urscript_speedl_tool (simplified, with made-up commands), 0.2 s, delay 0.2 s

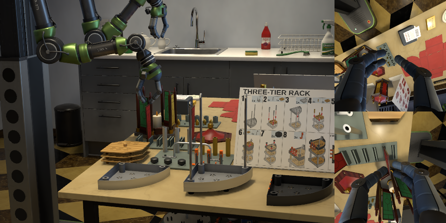R -90 443 2139, -14 99 3, -96 -14 23, 10, tips 0 -14 145, 12 13 146, -12 13 146. L -44 225 2645, 0 100 0, 72 0 69, 18, tips 0 18 145, 12 -17 146, -12 -17 146. Base. Camera 639, -1 22 97, 100 2 0

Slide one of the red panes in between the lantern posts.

right: speedl(in_tool([0.001, -0.006, 0.022, 0.00, 0.00, 0.00]), a=5)
right: rq_move(243)
right: set_thumb([0.000, 0.019, 0.001])
right: set_index([0.000, -0.016, 0.000])
right: set_middle([0.000, -0.016, 0.000])
left: speedl(in_tool([0.000, 0.000, 0.000, 0.00, 0.00, 0.00]), a=5)
left: rq_move(219)
left: set_thumb([0.000, 0.000, 0.000])
left: set_index([0.000, 0.000, 0.000])
left: set_middle([0.000, 0.000, 0.000])
set_base([0.000, 0.000, 0.00])
